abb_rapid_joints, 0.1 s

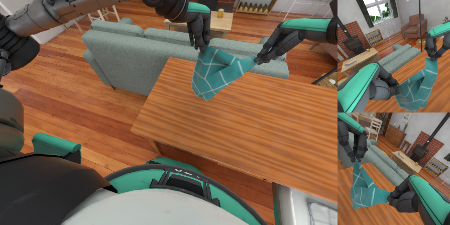R joints 76 70 -56 123 75 -61 38, 493 -166 1044, 6 24 -97, 94 31 13, 0, tips 14 43 125, 23 49 125, 5 47 125, -12 47 122, -27 49 109. L joints 97 49 -80 116 72 -55 57, 503 11 1056, -1 -38 -93, -92 36 -14, 0, tips 14 -40 125, 21 -51 126, 4 -51 126, -13 -47 121, -27 -49 110. Torso joints 242. Base. Head 15 54. Camera 123 20 1276, 46 15 -87, 26 -97 -3
T_ROB_R: MoveAbsJ [75.6,70.3,-56.2,123.3,75.4,-61.5,38.2], vmax, fine, tool0;
T_ROB_R: g_MoveTo 0.0;
T_ROB_R: Set_thumb [14.1,43.3,124.6];
T_ROB_R: Set_index [22.9,49.0,125.2];
T_ROB_R: Set_middle [4.7,46.7,125.1];
T_ROB_R: Set_ring [-12.4,47.2,121.6];
T_ROB_R: Set_little [-27.4,48.8,109.2];
T_ROB_L: MoveAbsJ [96.6,48.5,-79.5,115.5,71.8,-54.9,57.4], vmax, fine, tool0;
T_ROB_L: g_MoveTo 0.0;
T_ROB_L: Set_thumb [14.0,-40.1,125.5];
T_ROB_L: Set_index [21.2,-51.5,126.0];
T_ROB_L: Set_middle [4.2,-50.8,125.6];
T_ROB_L: Set_ring [-12.9,-47.2,121.4];
T_ROB_L: Set_little [-27.1,-49.0,109.7];
Set_torso [242.4];
Set_base [0.0,0.0,0.0];
Set_head [15.1,54.0];

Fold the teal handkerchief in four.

T_ROB_R: MoveAbsJ [71.7,70.8,-56.1,119.1,85.1,-55.4,28.4], vmax, fine, tool0;
T_ROB_R: Set_thumb [16.8,63.7,116.3];
T_ROB_R: Set_index [19.8,36.9,120.5];
T_ROB_R: Set_middle [4.5,42.4,123.0];
T_ROB_R: Set_ring [-12.3,47.7,122.0];
T_ROB_R: Set_little [-27.5,49.6,109.1];
T_ROB_L: MoveAbsJ [99.1,46.1,-79.8,115.7,69.4,-60.1,62.2], vmax, fine, tool0;
T_ROB_L: Set_thumb [16.8,-63.2,116.7];
T_ROB_L: Set_index [19.8,-38.7,121.1];
T_ROB_L: Set_middle [4.7,-45.7,123.3];
T_ROB_L: Set_ring [-12.8,-47.5,121.3];
T_ROB_L: Set_little [-27.0,-49.0,109.7];
Set_base [0.0,0.2,0.0];
